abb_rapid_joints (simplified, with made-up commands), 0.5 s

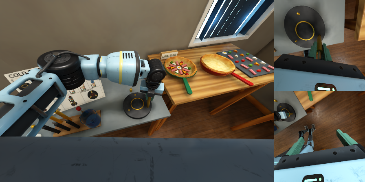R joints 19 123 35 108 -47 104 -145, 335 -369 1268, 0 0 -100, 0 -100 0, 110. L joints 108 1 -100 83 88 -80 71, 448 -70 899, 0 0 -100, -21 -98 0, 17. Torso joints 449. Base. Head 1 54. Camera 162 1 1354, 60 1 -80, 1 -100 0
T_ROB_R: MoveAbsJ [18.9,123.4,34.9,108.3,-47.2,104.2,-144.7], v10, fine, tool0;
T_ROB_R: g_MoveTo 110.0;
T_ROB_L: MoveAbsJ [108.4,0.7,-99.7,83.5,87.8,-80.0,71.4], v10, fine, tool0;
T_ROB_L: g_MoveTo 17.4;
Set_torso [448.6];
Set_base [0.0,0.0,0.0];
Set_head [0.5,53.5];

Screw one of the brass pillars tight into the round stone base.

T_ROB_R: MoveAbsJ [19.2,123.5,35.1,108.1,-47.0,104.4,-144.7], v10, fine, tool0;
T_ROB_L: MoveAbsJ [108.8,0.8,-99.9,83.6,88.1,-79.7,3.6], v10, fine, tool0;
T_ROB_L: g_MoveTo 12.6;
Set_torso [446.9];
